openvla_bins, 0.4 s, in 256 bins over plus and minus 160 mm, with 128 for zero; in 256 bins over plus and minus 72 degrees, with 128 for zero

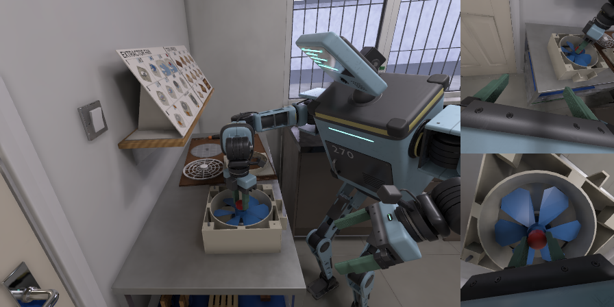R 37 171 802, 7 90 43, 65 29 -70, 35. L 230 185 480, -68 49 55, 36 -43 83, 110. Base. Camera 606, -6 -90 -43

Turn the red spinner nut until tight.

128 128 128 134 202 164 69 128 128 128 128 128 128 255 128 128 128
